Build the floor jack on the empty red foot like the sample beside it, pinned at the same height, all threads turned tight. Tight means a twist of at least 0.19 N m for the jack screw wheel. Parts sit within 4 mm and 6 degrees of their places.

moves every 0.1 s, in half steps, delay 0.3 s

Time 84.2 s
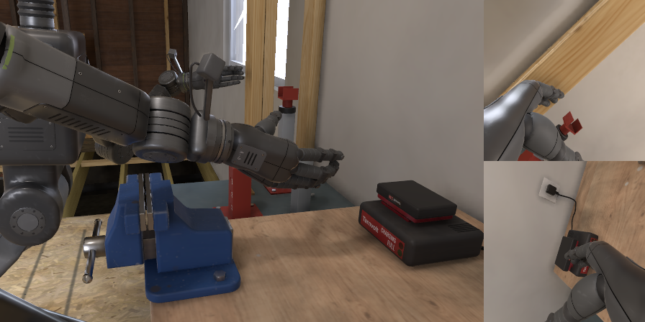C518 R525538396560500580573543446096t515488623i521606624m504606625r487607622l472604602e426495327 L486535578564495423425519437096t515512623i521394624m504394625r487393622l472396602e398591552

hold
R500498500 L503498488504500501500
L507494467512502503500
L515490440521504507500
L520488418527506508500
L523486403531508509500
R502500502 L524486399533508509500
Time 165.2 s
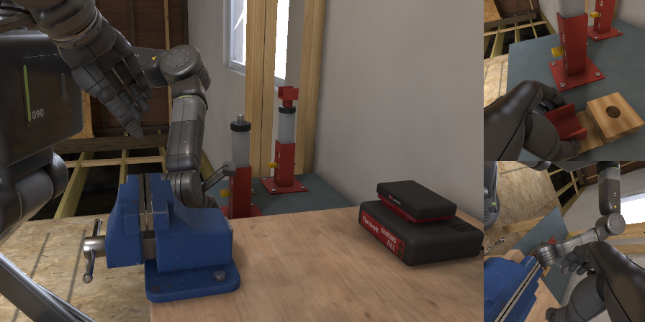C518 R464530378549586514466504594067t515506624i521588625m504588625r487589622l473589609e388515321 L492612452548587513525500403043t516484624i521426625m504426625r487426622l472430609e467521477

L498474502e504488509
L498448502e510476524
L502420508e518474545
L502406516t500483497i499509499r501503499e524480562
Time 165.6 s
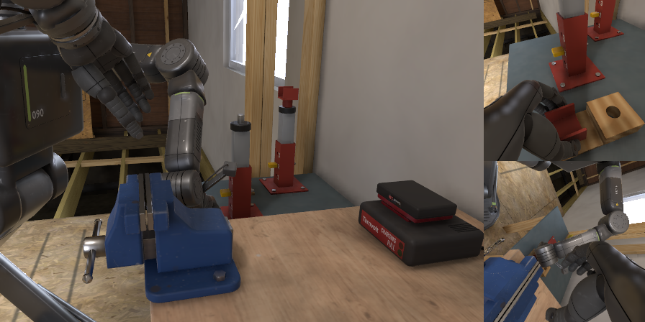C518 R464530378549586514466504594067t515506624i521588625m504588625r487589622l473589609e388515321 L492611452548587513525500403043t515484624i521426625m504426626r487426622l472430609e467520477

L502398528e526482578
L504392536e519466576
L507388541e506432552
L505390542e494406545
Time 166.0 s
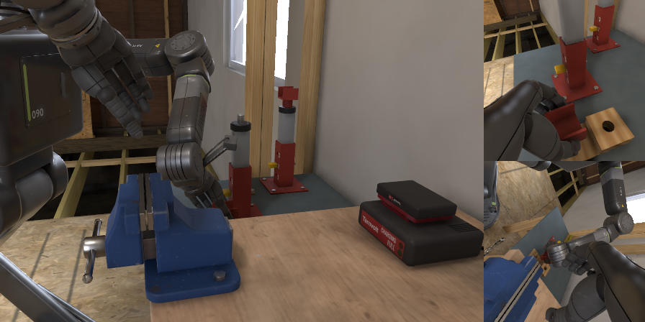C518 R464530378549586514466504594067t515506624i521588625m504588625r487589622l473589609e388515321 L492594455548587512525500403043t515484624i521426625m504426626r488426621l472430609e471515489

L505392542e481392533
L505392542e478404540
L506392546e476416548
L505394550e468414548
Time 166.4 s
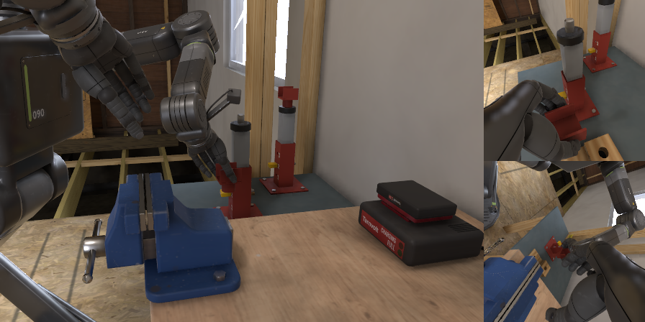C518 R464530378549586514466504594067t515506624i521588625m504588625r487589622l473589609e388515321 L494572463548587512525499403043t515484624i521426626m504426626r488426621l472430609e471498499

L507396556e464420551
L507400560e466434559
L510410572e461438564
L513424583e449432563
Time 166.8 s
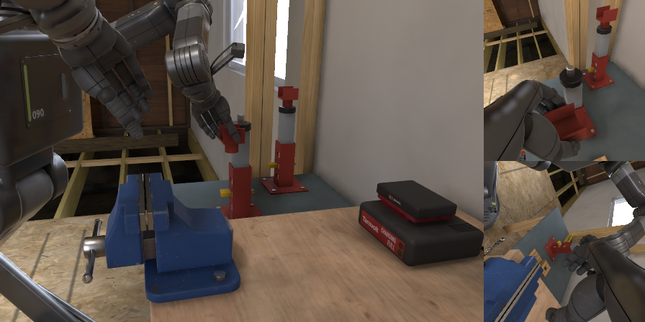C518 R464530378549586514466504594067t515506624i521588625m504588625r487589622l473589609e388515321 L496552472548587512525500403043t515484624i521426626m504426626r488426621l472430609e465481509

L515444593e450446569
L515464593e465474573
L511494573e485498559
L506516546t500483497m500506498r500502500e499508533
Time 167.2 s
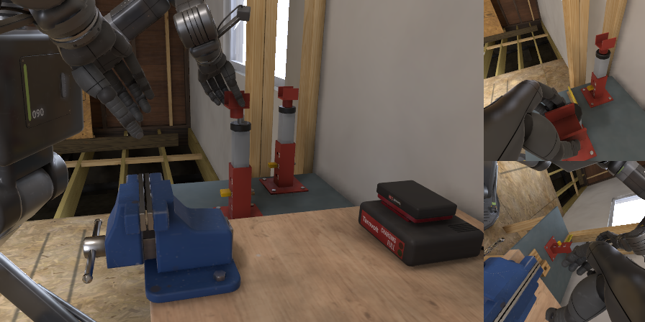C518 R464530378549586514466504594067t515506624i521588625m504588625r487589622l473589609e388515321 L498537487548587512525499403043t515484624i521426626m504426626r488426621l472430609e456469523

L502518520e505508511
Le502504502
hold
L496498501
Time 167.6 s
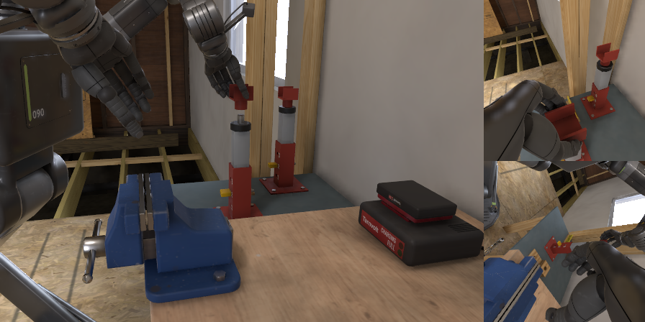C518 R464530378549586514466504594067t515506624i521588625m504588625r487589622l473589609e388515321 L500538498548587512525500403043t515484624i521426626m504426625r488426622l472430609e454470532

hold
hold
L499500504
L501502504502502502500
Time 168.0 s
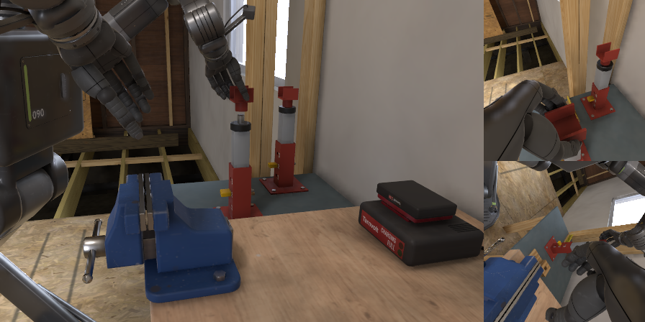C518 R464530378549586514466504594067t515506624i521588625m504588625r487589622l473589609e388515321 L500538498548587513526500403043t515484624i521426626m504426625r488426622l472430609e454470532

L501504504
L498504502502504502500
L498504502
L499506504
